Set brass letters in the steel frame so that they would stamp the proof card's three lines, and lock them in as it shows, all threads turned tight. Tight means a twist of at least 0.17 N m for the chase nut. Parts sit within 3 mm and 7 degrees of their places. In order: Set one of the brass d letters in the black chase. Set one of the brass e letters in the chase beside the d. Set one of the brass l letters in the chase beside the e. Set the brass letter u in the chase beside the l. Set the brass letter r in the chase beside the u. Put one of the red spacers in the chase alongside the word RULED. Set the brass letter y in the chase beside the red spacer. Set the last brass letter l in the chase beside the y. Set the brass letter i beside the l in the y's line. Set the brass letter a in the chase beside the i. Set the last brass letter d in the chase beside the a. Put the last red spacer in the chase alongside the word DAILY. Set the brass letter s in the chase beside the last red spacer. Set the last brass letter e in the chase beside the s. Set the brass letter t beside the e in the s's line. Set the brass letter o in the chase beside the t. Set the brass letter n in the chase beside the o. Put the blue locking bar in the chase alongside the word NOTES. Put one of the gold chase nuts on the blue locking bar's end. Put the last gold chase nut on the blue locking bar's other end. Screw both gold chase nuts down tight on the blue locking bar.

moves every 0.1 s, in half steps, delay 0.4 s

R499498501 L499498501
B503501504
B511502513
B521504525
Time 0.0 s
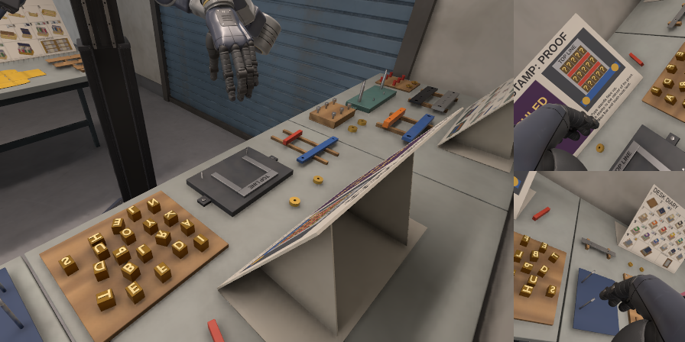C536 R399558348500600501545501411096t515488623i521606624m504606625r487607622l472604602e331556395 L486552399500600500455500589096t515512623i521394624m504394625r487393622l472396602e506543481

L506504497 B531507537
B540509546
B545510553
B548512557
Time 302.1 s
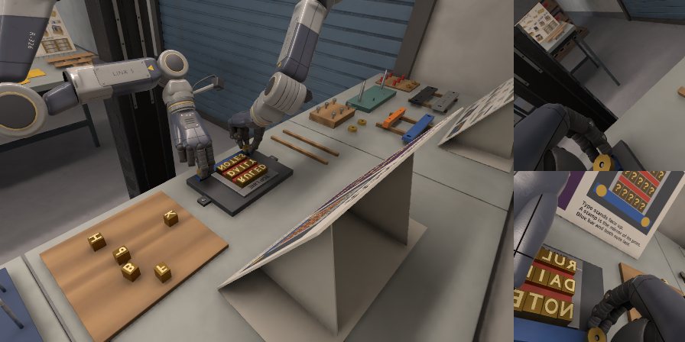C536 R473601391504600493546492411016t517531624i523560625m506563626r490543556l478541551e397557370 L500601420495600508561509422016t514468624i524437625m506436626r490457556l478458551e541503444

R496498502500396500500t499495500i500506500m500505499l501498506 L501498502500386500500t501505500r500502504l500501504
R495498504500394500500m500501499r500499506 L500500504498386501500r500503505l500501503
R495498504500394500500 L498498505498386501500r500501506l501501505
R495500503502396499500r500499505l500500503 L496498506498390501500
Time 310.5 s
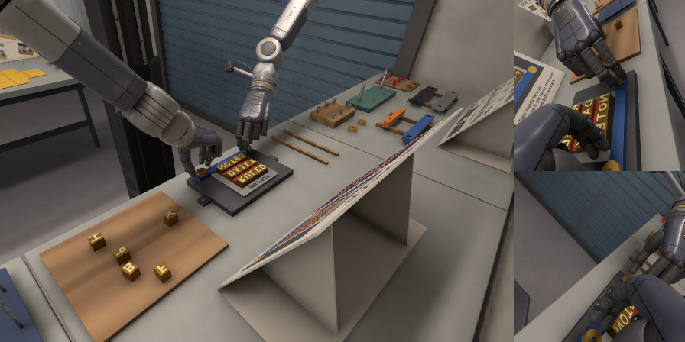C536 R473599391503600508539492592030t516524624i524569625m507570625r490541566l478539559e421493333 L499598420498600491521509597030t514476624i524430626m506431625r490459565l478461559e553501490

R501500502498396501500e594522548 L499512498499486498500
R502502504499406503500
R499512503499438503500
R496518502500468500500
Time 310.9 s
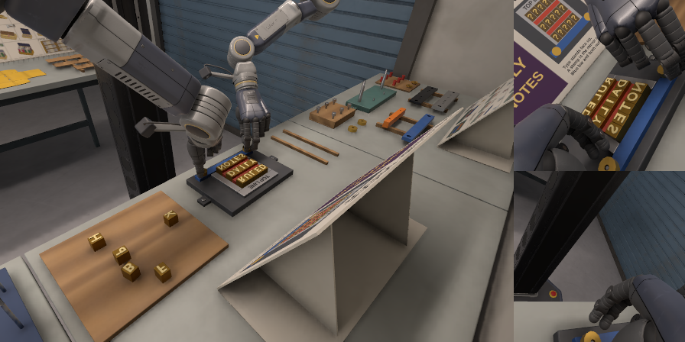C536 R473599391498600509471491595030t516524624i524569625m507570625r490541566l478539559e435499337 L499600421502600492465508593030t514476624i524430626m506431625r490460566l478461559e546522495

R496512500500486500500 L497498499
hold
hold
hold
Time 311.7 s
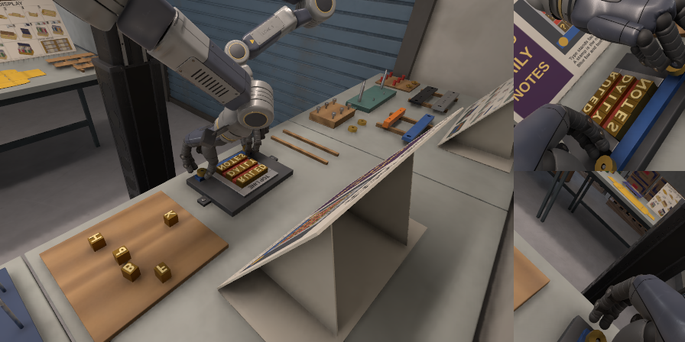C536 R473601391492600504416491553030t516524624i524569625m507570625r490541566l478539559e454503348 L499601420504600492459509591030t514476624i524430626m506431625r490460566l478461559e545526495

hold
R496498500500504500500t499502500m500498500 L498500501500504500500t501499500i500503499m500501500
R497498499500510500500t499510500i500491500m500489500 L498500501500510500500t501491500i500511499m500509500
R498498501499524498500t500512500i500489500m500488500 L498498501500524500500t500489500i500512500m500511500
R496498502499542498500t500499500i500490501m500494500 L498498501500540500500t500494500i500505500m500504500
R495500503500570500500i500495500m500499499 L500498500500564500500t500497498i500497499m500498499r500500499e528422498
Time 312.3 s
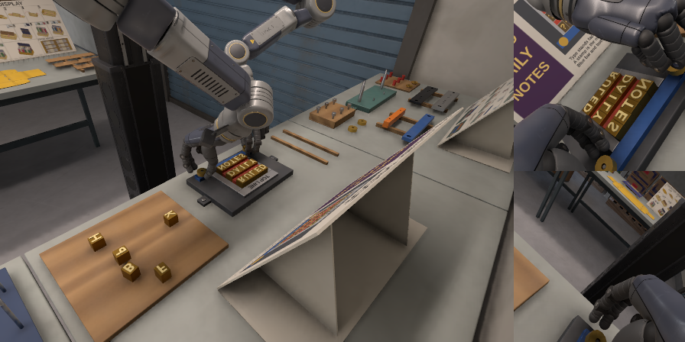C536 R473601391492600504416491553030t516524624i524569625m507570625r490541566l478539559e454503348 L500601420504600492459509591030t514476624i524430626m506431625r490460566l478461559e545526495

R494500501500592500500t501509498i500501499m499496498 L500500500500584500500t500493497i499499498m500499498r500500497l501500498
R496500500500600500500t501515497i499500499m499494498r500500498l501500498 L502500499500592500500t500491497i499501499m500502498
R497500499499600498500t501517496i499498498m499491496r500500497e386502461 L504498498500586500500r500500497l501499497
R496498502501600497500t501513497i499497499m500490496l501500497 L502496499500554500500t499491498i499505499m500504499r500500497
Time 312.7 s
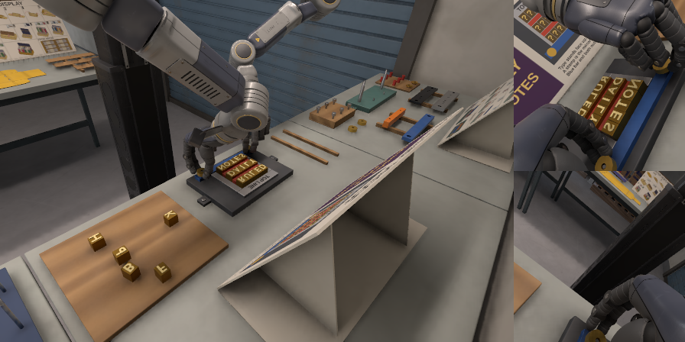C536 R473601391494600505427492568019t515527626i524559626m507562627r490541566l478539559e449503344 L499601420502600491476509597018t516471625i524439626m506438626r490460566l478461559e548519494

R496498502501602497500m500489496r500500497 Ll501500498
R496498502500602500500m500490496r500500497l501500497 Li499506499r500500497l500500498
R496498502500598500500r500500497 Lt498492498m500502500l500500498
R497498499500580500500 Lt498493499i500505499r500499497l500500498
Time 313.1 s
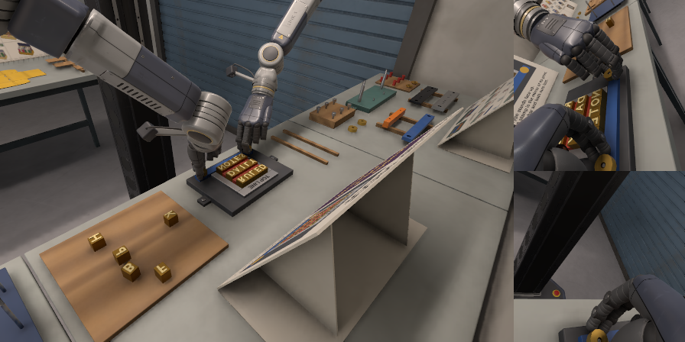C536 R473601391498600508490492599015t515531624i523558625m506563626r490541564l479539558e428503335 L500602421497600492538508592018t517470624i523436625m506437624r490460563l479460557e553501489

R497498499500560500500r500501497l500500498 Lt499495499i500504499m500501500l500499498
R500498500499550498500e502494499 L498500501500502500500r500499498l500499498
R499498498497548499500e484518503
R497498499498566501500t501508498i500498499m499487495r500501498l500501499e453552509 L497500499500500500500m500502499r500499499
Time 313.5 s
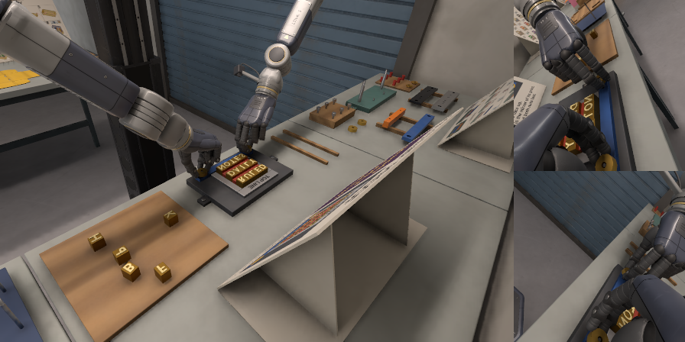C536 R473601391505600507561491579015t514532624i523558625m507564627r490540561l479539555e411500332 L500601421496600492545508589018t517469624i523436625m506437624r490460560l479460554e553499488

R497498499498584501500t500509497i500497499m499488495
R496498497498564501500t500510497l500501499
Rr499501499l500501499
R496498497497504499500t500508498
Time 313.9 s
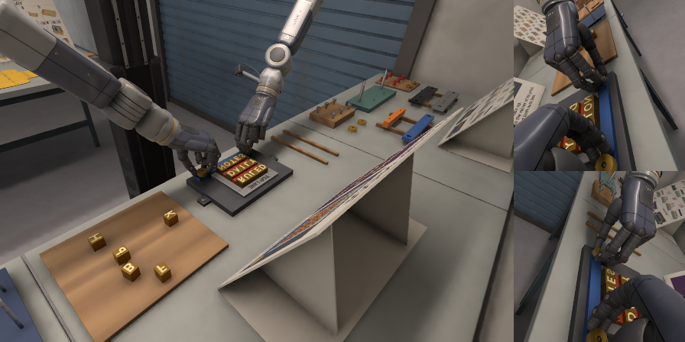C536 R473601392508600505588491547015t515532624i523559625m507565627r490541558l479539553e409500332 L500601421496600492546509588018t516470624i524436625m506437625r490459557l478459552e553499488

hold
L498498501
R496498495498500501500t500509497i498495498m498484493l500501500 Lt499493498i499504499r500499500
R496500497498510501500t501517494i498490496m498479490 L497500499500510500500t499487496i499507497m500504498
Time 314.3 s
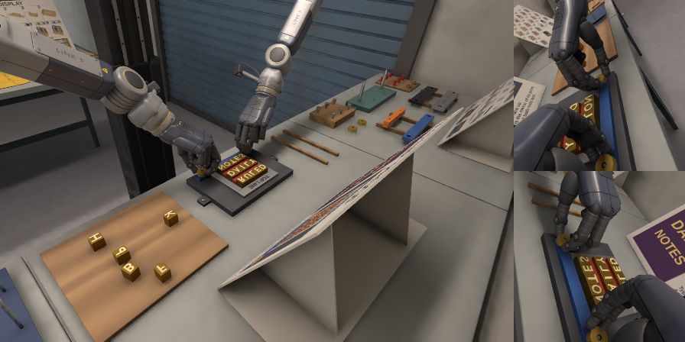C536 R473601392508600502599492506014t516534624i524560625m507566627r490542557l479541551e400513335 L500601421496600492546509589018t516470624i524436625m506438625r490458557l478459552e553499488

R496500497497522499500t501523491i497486495m498476488 L497500499500522500500t500483494i498510496m500507497
R496498495497530499500 L497498499500528500500t500482493i498511496
R496498495498530501500t501523491i498489496m498476488 L499498498500530500500t500483494r499499499l500499499
R496498495498530501500 L499498498500530500500t499484495i499510497
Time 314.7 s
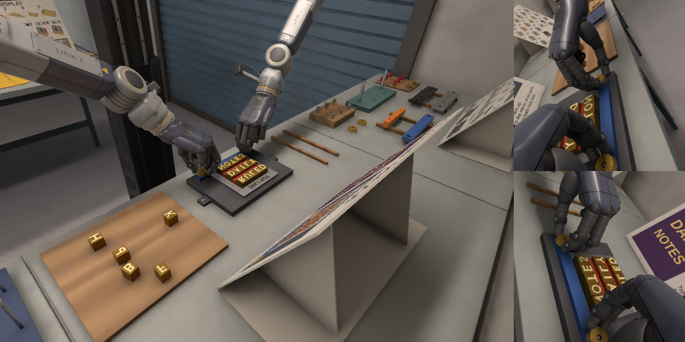C536 R473601392508600502599492506014t516534624i524560625m507566627r490543556l478541551e400513335 L500601421496600493546509588018t517470624i524436625m506437625r490458557l478459552e553499488

R496498495497530499500m496478490 L497498499500530500500t500482494i499511497m499508497
R494500496497530499500m494479490 L497498499499530498500t500479492i498513496m499509496
R496500495498530501500i497491496m495475488 L497498499500530500500
R496498495498530501500 L497498499500530500500t499485495i498510497m500506498
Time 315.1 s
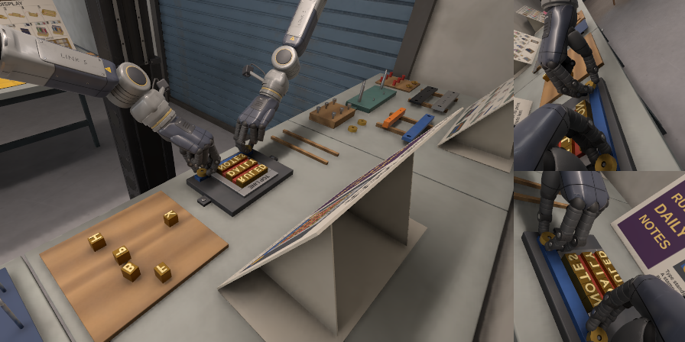C536 R473601392508600500599492486012t516534624i524557625m509565627r490543556l478542551e397522339 L500601421494600493562509578016t517468623i523437625m506438624r490457557l478459552e553498485

R495498494498532501500 L497498499500532500500
R493500494498532501500 L497498499500532500500
R494500496498530501500t497521491i497490496 L497498499500530500500
R494498496498530501500 L497498499499530498500t498482494i498512496m501508497e497508479
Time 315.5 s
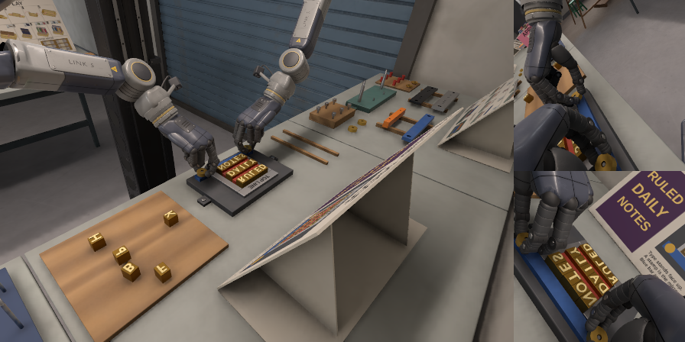C536 R473601392508600498593492464011t516535624i524556624m506565627r490543556l478542551e394532344 L500601421493600495578509562015t517468623i524437625m505438624r489457556l478458551e553497481

R494498496498530501500t495521491 L497498499499530498500t499480493i498513495m501509496
R491498495498530501500 L497498499500530500500t499477491i498515494m500510495
R491498495498532501500 L497498499502530499500
R491500495496532502500t494521491i498489495m502476487 L496498500502532499500i497515495e495508476
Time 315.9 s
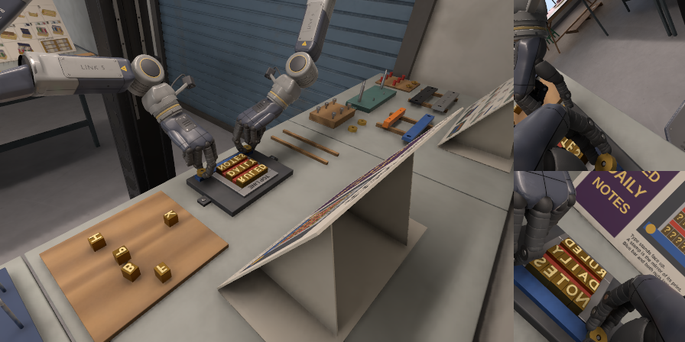C536 R473601392507600497582492444010t519536624i524557624m503564627r490543556l478542551e393541352 L500601421491600496590509543015t517468623i524437625m505438624r489457556l478458551e553496476

R491498495496532502500 L496498500500532500500t497478492
R491498495498530501500 L496498500500530500500e494512478
R491500495498530501500 L496498502499530498500
R488498494498522501500t495522491i498491497m505476487 L496498502499522498500t493479491i498516494m501510496
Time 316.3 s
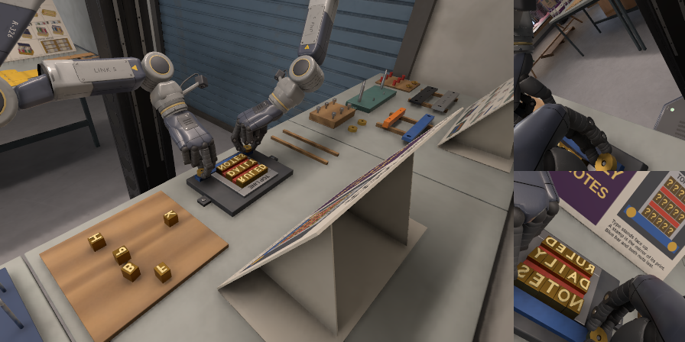C536 R473601392506600495567492427011t518535624i523558625m503564627r490543556l478542551e394549360 L500601420491600498597509521014t519467623i525437625m505438624r489457556l478458551e552497471

hold
Rt503526489m504482492
hold
R489500496t502522491i498492497m502484493 Lt495483494i498513496m500509497
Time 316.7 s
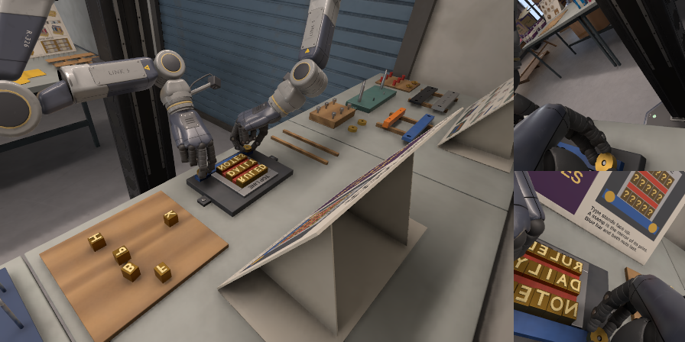C536 R474601392505600494549492413010t516534624i523556624m500563626r490543556l478542551e396556369 L500601420491600500600509499014t521466624i524436625m505438624r489457556l478458551e551499467

Rt499509497i499496498m501493497 Lt497492498i499505499m500504499
Rt498499500i499500499m499499499 Lt500501500i500499500m500499500
Rt498497500i499501499m498501499 Lt500502500i500498500m500498500
Rt498496500i499502500m499501499 L497500499t500503500i500497500m500497500
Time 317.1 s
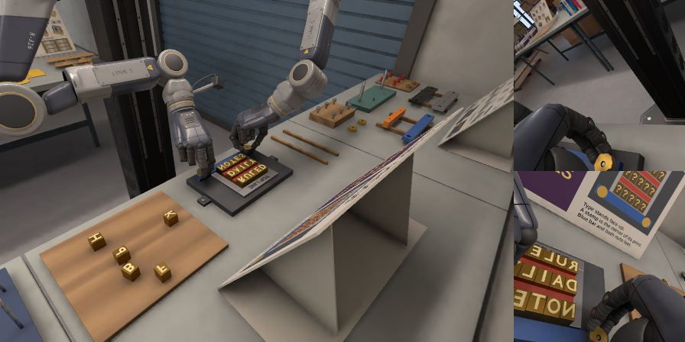C536 R473601392505600494546492412011t517535624i524557625m504564627r490543556l478542551e396557371 L500601420491600500599509495014t521467623i524437625m506438624r489457556l478458551e551499465

Rt499495500i499502500m499502500 Lt500504500i500496500m500497500
Rt499492500i499508500m501505499r500499502l501498502 Lt500503500m500497500
Ri499509500m502505498r500498506l500499502 Lt499503500i500499500r500501501l500500501
Ri498508500m503501499l501498506 Lt497503500r500502503l501502503
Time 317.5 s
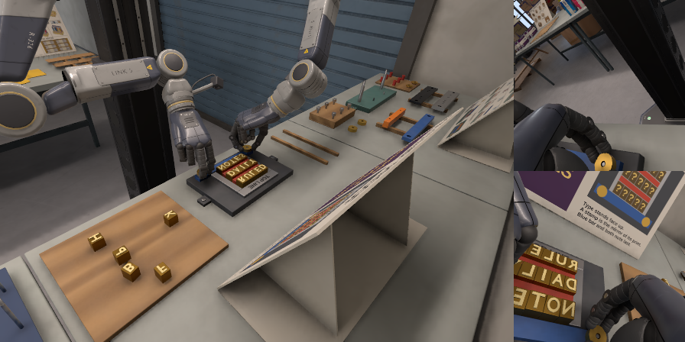C536 R473601392505600494546492411015t517533624i525560625m503567627r490543556l478542551e396557371 L500601420491600500599509495018t521469624i524435625m506436625r489457556l478458551e551499465

Ri499503501l500500504 Lt496503501i499500500m500499500r501503505l501503504
Ri500500501m501498500r500500502l500500502 Lt496502501m500499500r500501506l500501503
R501492502498494501500i500498500r500500502l500500502 L499492503500504500500i500499500r500500504l500500502
R499486503498486501500 L498486501500508500500t498501500r500500504l500500502
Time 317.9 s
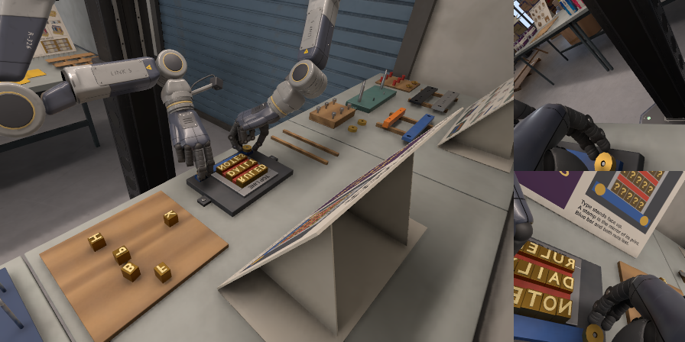C536 R472601392504600493545492411029t516526624i524567625m504571626r490541559l478540553e396557371 L500602420491600500599509495025t521472624i524431625m506432625r490457556l478458551e551500465

R498486501500460500500r500500502 L498486501500498500500r500500502
R496490500500428500500r500500502l501500501 L498490501500482500500r500500502l500500502
R496494500500410500500 L498502501500488500500r500500502
R495498503502408499500l500500501 L498514501500508500500l501500502
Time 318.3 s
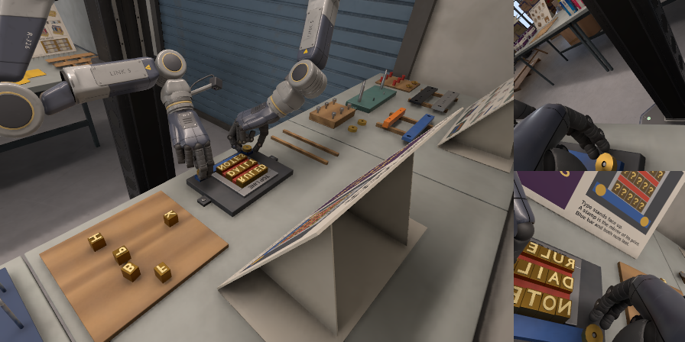C536 R472601391504600493547492412031t515524624i524570626m506570625r490541563l478540557e396556370 L500601420491600501599509494029t516475625i523431625m506431625r490459562l478460555e551499465

R495506503502430499500l500499501 L498514501500514500500
R496516502502458499500
R498516501500480500500 L499500503l500501501
R497506504500494500500
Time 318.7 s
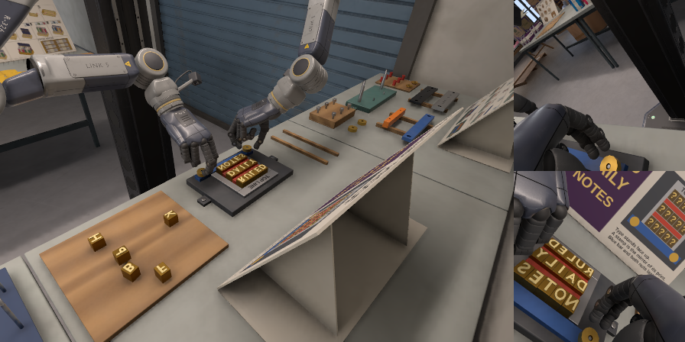C536 R473599391507600494581491443030t515524624i523569625m506570625r490541565l479540559e394541352 L500599420491600500600509499030t515476624i524431625m506431625r490459565l478460558e551498467

hold
hold
hold
hold
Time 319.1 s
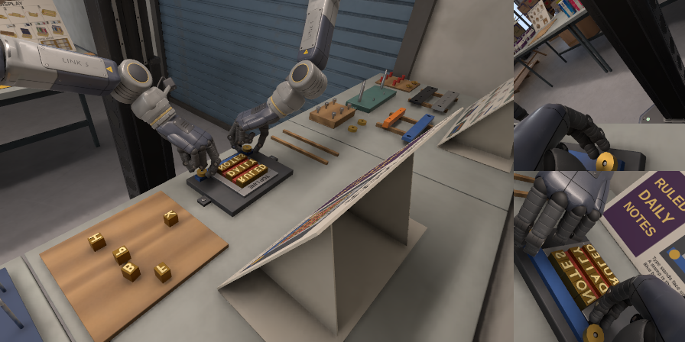C536 R472601391508600498597492475030t515524624i523569625m506570625r490540566l478539560e394527342 L500601420491600501599509493030t515476624i524431625m506431625r490459566l479461559e551500465

R500500500
hold
R501498502
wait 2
Rt500501500i500498500m500498500 Lt500497500i500502500m500502500
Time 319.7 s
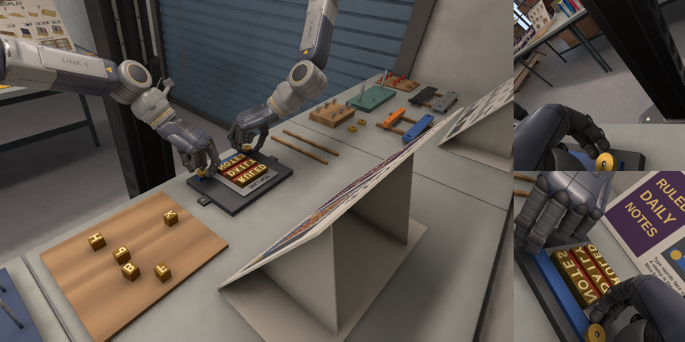C536 R472601391508600498597492475030t515524624i523569625m506570625r490540566l478539560e394527342 L500601420491600501599509493030t515476624i524431625m506431625r490459566l478461560e551500465

Rt500503500i500496500m500495500 Lt500495500i500505500m500505500
Ri500496500 Lt500495500
Rt500503500i500496500m500495500 Lt500495500i500505500m500505500
R498500501t500503500i500496500m501500500 Lt500496500i500505500m500505500
Ri500495500 Lt500498500i499500500m500505500
Rt499503501i500501500m500501500 Lt500496499i499502499m500501499
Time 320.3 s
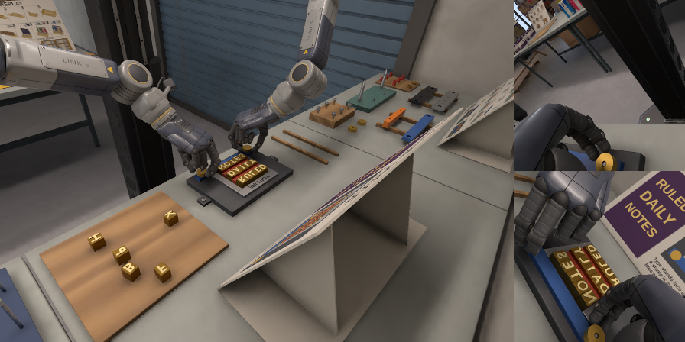C536 R472601391508600498597492475026t515526624i523567625m506567625r490540566l478539560e394527342 L500601420491600501599509493023t515473624i524434625m506434625r490459566l478461560e551500465

Rt499503501 Lt501485495i499507497m500505497r500500498l501499498
Rt500504500 Lt502479493i499511497m500508496r500500497
Rt500506500 Lm500509496r500500497l501499497
Rt500505499i500497500m500497499 Li498511497r500500497
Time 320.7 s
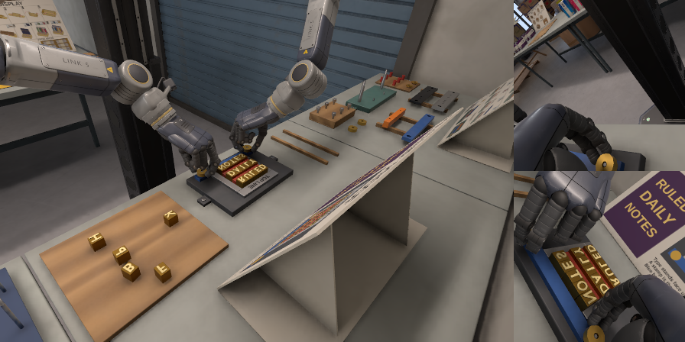C536 R473601391508600498597492475021t516529624i524564626m507567626r490540566l478539560e394527342 L500601420491600501599509493019t515471625i524436626m506438626r490459566l478461560e551500465

Rt501515495i499492498m500492497r500500498l501501498 Lr500500497l500500498
Rt502524490i498486496m499487495r500500497 Lr500500497l500500498
Rt503527488i498485495m499485494l501500497
Rt502527489i498485495r500500497l501500497 Lr500500497l500499498
Rr500500497
Rl500500498 Lr500499497l500499498
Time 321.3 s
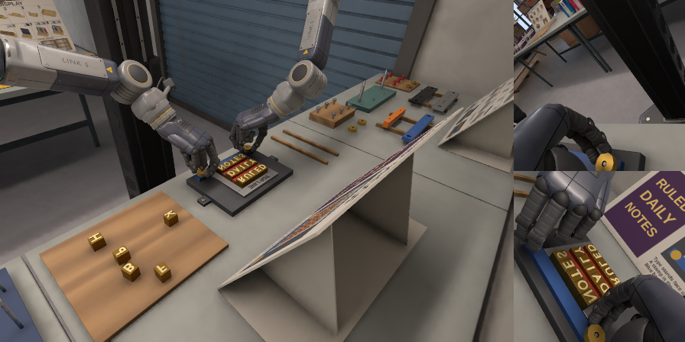C536 R472601391508600498597492475018t515533625i524565626m506566626r490540565l479539559e394527342 L500601420491600501599509493016t515468624i524437625m507438625r490459562l479460556e551500465

Rr500500497l500500498
hold
Rr500501497l500501498 Lt503481494r500499499l500499498
R498498501500508500500 L499500503500506500500e499512503
R501498502500518500500 L498500501500516500500e497520499
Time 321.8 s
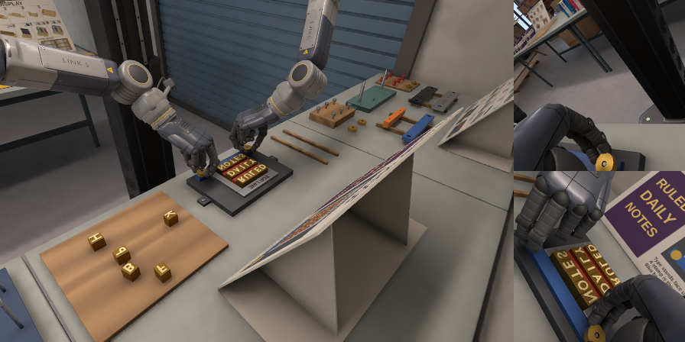C536 R472601391508600498597492475015t516534624i524563625m506565625r490540561l479539555e394527342 L500601420491600501599509493016t515468624i524437625m507438625r490459558l478459553e551500465

R501500502500522500500t501527488r500501498l500501499 L498500501500520500500r499499499
R498498501499522498500 L501500502500522500500
R500498500499522498500 L501500502500522500500t502480493i498512497
R500500500498522501500i498488496r500502499l500501499 L499500503500522500500t502478491i498514495m499509496
R499498498498522501500 L499500503500524500500t501475490i498516495m499510496
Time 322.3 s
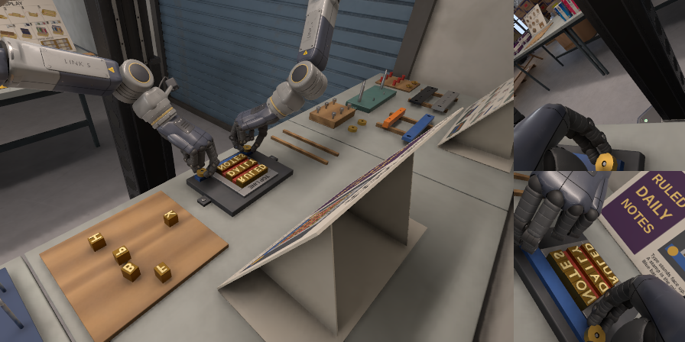C536 R473601391508600498595492469015t516534624i524563625m506565625r490541558l478540552e394530343 L500601420491600501599509488016t515468624i524436625m507439625r490458557l478458551e550502465

R499498498500524500500 L499500503500524500500t500474489i498517494m499511495
R499500498500524500500 L502500504500522500500m500509496
R499498498498522501500t506527489m500484493 L502500504499522498500
R499498498498516501500 L499498503501516497500
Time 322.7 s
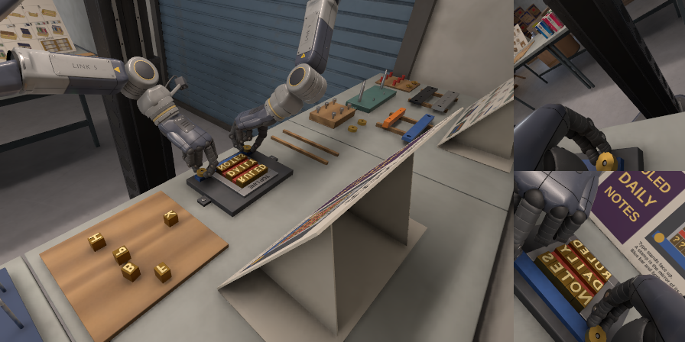C536 R473602392508600497589492454015t513534624i524562625m506566625r490542556l478542551e393537348 L500601420491600502596509472015t518468624i524436626m506439624r490457556l478458550e549502460

L499498503t498476490
L500498504500502500500
Rt508527489i497490496
hold
